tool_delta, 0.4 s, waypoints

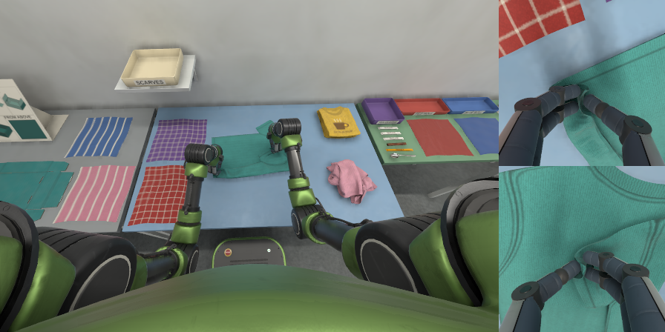R 124 744 506, 1 100 -2, 38 -2 -92, 3, tips 0 -10 144, 12 10 146, -12 10 146. L -150 744 389, -1 100 -2, 39 2 92, 4, tips 0 11 144, 12 -10 146, -12 -10 146. Base. Camera 1534, 0 88 48, 100 0 0

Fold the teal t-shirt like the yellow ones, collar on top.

R501494498500500500519t500490501i500508501m500509501 L504506498500500500516t500508501i500493501m500492501 B500500500
